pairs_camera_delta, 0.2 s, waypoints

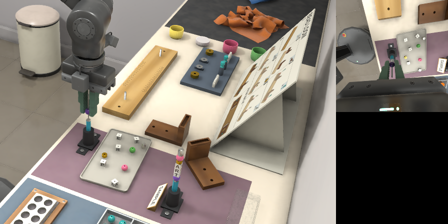R -185 -7 1032, -11 79 61, 91 32 -25, 14. Camera 1571, 11 -79 -61

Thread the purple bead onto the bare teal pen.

position x=-2 y=+11 z=+9 rotation rx=+0.0 ry=+0.1 rz=+0.0 grip=-4
